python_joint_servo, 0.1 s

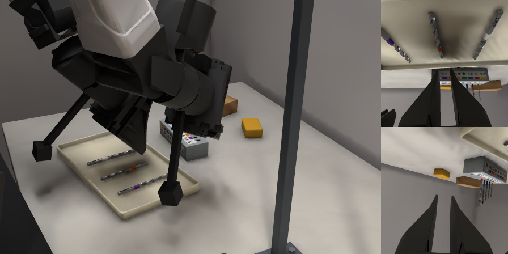R joints 24 16 141 -36 82 -7, 443 -105 87, 71 48 -51, -57 82 -3, 17. L joints 53 31 113 9 123 51, 369 -6 40, 67 3 -74, -8 100 -4, 14. Camera 84 -642 417, 46 77 -44, 86 -52 0
right.servo_j([0.427, 0.286, 2.460, -0.633, 1.430, -0.120])
right.gripper.move(0.017)
left.servo_j([0.931, 0.542, 1.975, 0.154, 2.153, 0.885])
left.gripper.move(0.014)

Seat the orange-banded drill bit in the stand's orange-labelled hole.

right.servo_j([0.424, 0.278, 2.471, -0.633, 1.423, -0.125])
left.servo_j([0.957, 0.570, 1.950, 0.173, 2.182, 0.898])
